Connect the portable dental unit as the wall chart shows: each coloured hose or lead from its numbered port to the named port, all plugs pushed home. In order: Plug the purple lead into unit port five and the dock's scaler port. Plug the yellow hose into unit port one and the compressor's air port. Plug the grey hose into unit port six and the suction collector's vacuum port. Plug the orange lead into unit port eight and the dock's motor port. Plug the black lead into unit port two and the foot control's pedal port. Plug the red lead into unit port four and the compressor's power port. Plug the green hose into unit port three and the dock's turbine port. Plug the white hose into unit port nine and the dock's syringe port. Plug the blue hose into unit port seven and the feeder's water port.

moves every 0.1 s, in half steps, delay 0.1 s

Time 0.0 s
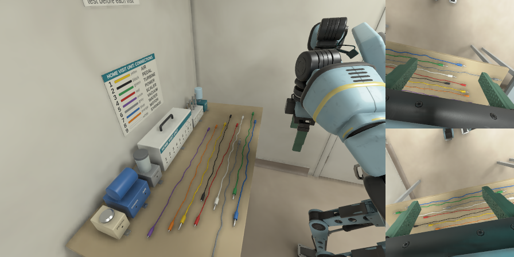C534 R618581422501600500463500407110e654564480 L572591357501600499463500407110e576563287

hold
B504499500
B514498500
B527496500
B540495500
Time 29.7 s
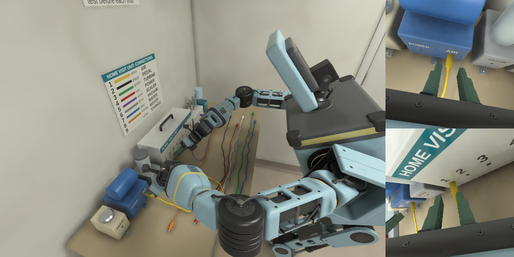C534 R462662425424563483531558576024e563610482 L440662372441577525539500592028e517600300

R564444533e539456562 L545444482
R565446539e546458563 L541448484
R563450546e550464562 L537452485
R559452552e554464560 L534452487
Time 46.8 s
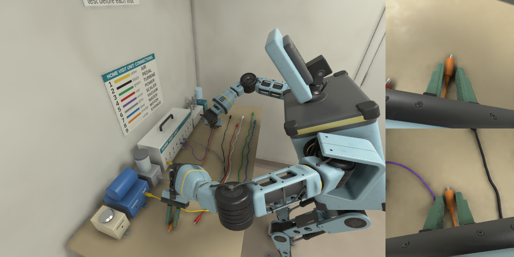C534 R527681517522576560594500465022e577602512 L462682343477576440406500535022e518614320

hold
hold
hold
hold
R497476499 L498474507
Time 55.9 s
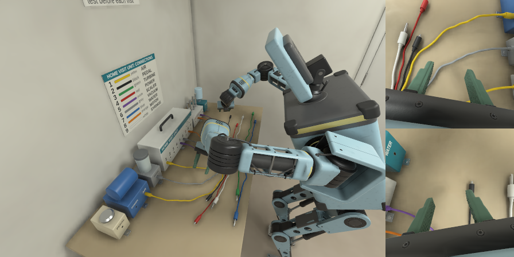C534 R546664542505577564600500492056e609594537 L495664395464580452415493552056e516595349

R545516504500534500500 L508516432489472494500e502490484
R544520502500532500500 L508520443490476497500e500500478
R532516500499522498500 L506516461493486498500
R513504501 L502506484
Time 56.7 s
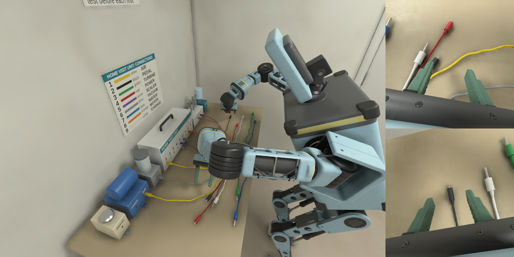C534 R556668543522577560594500466056e610597538 L497668380478577440406500535056e516594344

L520484496500524500500
L528490495500528500500
L533502496499528498500
L535510495499526498500
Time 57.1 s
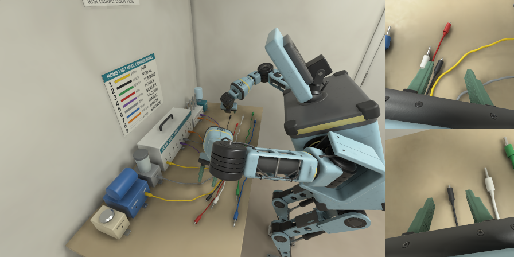C534 R556668543522577560594500466056e610597538 L502666379468577444414500550056e517592341

L533512496500520500500
L520508496500512500500
hold
hold
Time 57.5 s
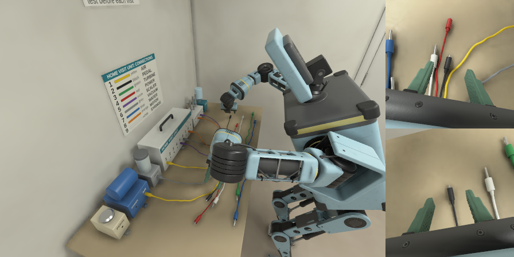C534 R556668543522577560594500466056e610597538 L508668378461577449421500561056e517592339

hold
R504520516500500500466 L488510485500502500462e502498488
R507538529 L478518470
R508546527 L473520465500504500500
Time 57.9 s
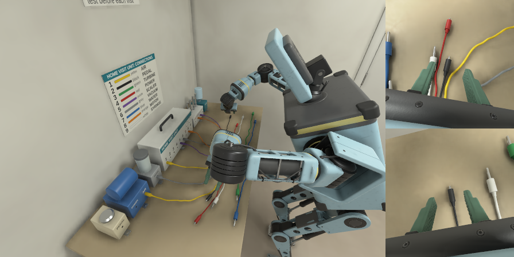C534 R557671545522577560594500466042e610598539 L506670376461577449421500562042e517592338

R504540516 L476522466
R503538507 L481532473
R501530504 L484538481
R500522500 L489536489
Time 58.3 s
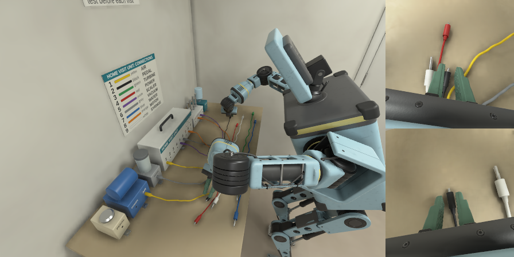C534 R558679548522577560594500466022e611603540 L501676370460577450422500563018e517594331

R500514500 L496530495
L500522500
R500504500 L500514500500502500503
R500504500500498500500
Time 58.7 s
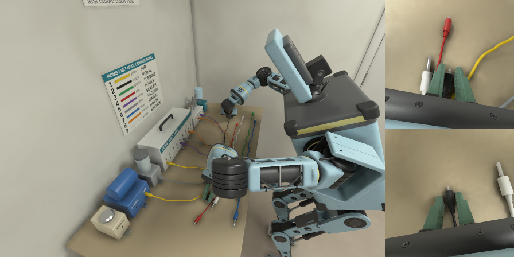C534 R557681548522577560594500466022e610604540 L500682368460576450422500563019e517599332

L501506502502500499500
L507506508
L514504514
L516504519
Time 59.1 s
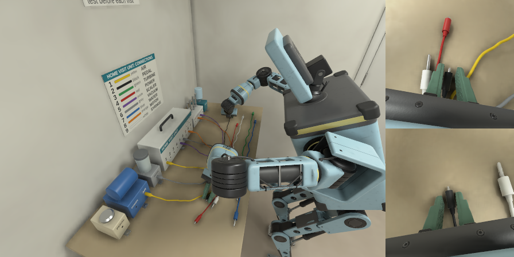C534 R557681548521576561594500467022e610604540 L501682369459576450423500563021e516599332

L516506519
L510508513
R500504500500500500478 L504508505502500499479
hold
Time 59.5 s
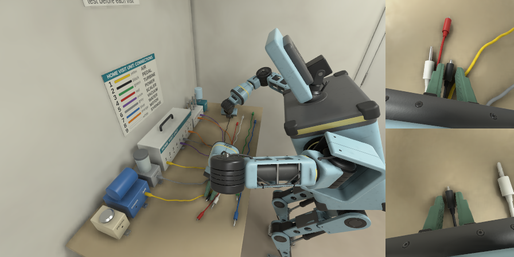C534 R557681548521576561594500467022e610604540 L503682372459576449423500563021e516599335

hold
R498504501497500499500
hold
hold
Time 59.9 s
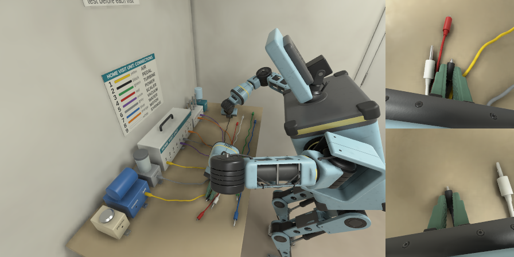C534 R558681548522576561594500466012e610604540 L503682372459576450423500563012e516600335

R495474493 L499476503e503478497
R488442485499496503500 L494444502499502498500
R475422469498488507500 L485422495495512498500
R464424452495478509500e501456491 L475422486492522497500
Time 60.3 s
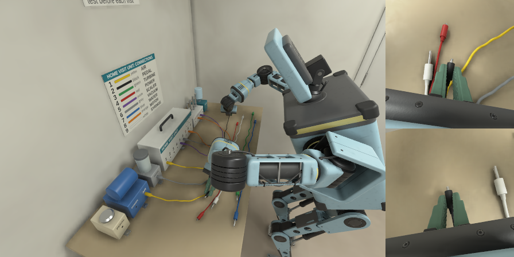C534 R556673546519577561595501469012e611601540 L502674373459576450424501565012e517595334

R450432438495472510500 L465428482490526497500
R442442430496470512500 L455440479491526499500
R438454425494472513500 L450452477493526498500
R437460422494472511500 L449460475492524497500
